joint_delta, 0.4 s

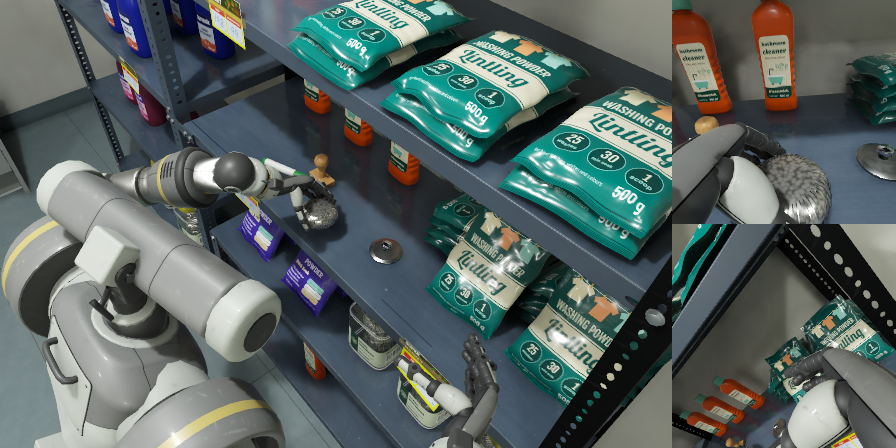R joints 6 60 70 140 -67 61 -87, 464 -271 1190, 25 97 -7, 94 -26 -24, 81, tips 13 -10 103, 18 89 104, 3 90 105, -11 90 102, -24 88 86. L joints 61 59 -28 132 -135 71 -95, 631 182 953, 22 -54 -81, -95 -32 -4, 74, tips 12 3 105, 18 -84 106, 3 -84 105, -11 -80 102, -24 -80 90. Torso joints 144. Camera 174 -446 1741, 43 54 -73, 78 -63 0

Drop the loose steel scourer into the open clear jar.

R499499498500498499499500 L372643598550734329389485t499483501i500511502m500505500r501503500l500500500 T501
